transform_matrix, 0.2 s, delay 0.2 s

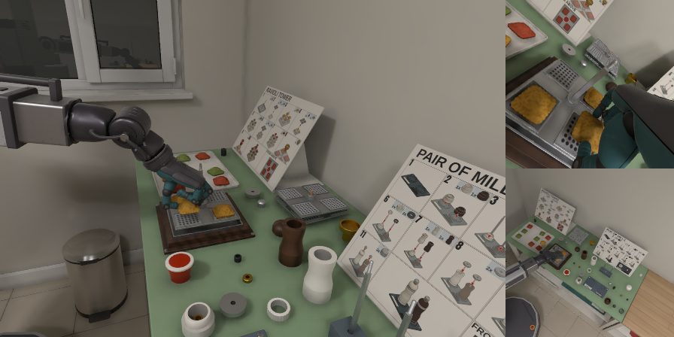R 684 73 72, -4 -4 -100, 96 29 -5, 18, tips 16 21 106, 17 76 105, 7 33 70, -8 29 64, -17 31 57. Base. Camera 791 -561 452, 6 92 -40, 100 -5 4
matrix: -0.293 0.956 -0.035 0.684 0.956 0.291 -0.042 0.073 -0.030 -0.046 -0.998 0.072; gripper: 0.018; thumb: 0.016 0.021 0.106; index: 0.017 0.076 0.105; middle: 0.007 0.033 0.070; ring: -0.008 0.029 0.064; little: -0.017 0.031 0.057
base: 0.000 0.000 0.000

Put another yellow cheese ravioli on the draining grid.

matrix: -0.292 0.956 -0.026 0.681 0.956 0.291 -0.041 0.073 -0.032 -0.037 -0.999 0.053; gripper: 0.002; thumb: 0.017 0.031 0.103; index: 0.018 0.067 0.102; middle: 0.007 0.032 0.070; ring: -0.008 0.029 0.063; little: -0.016 0.031 0.058
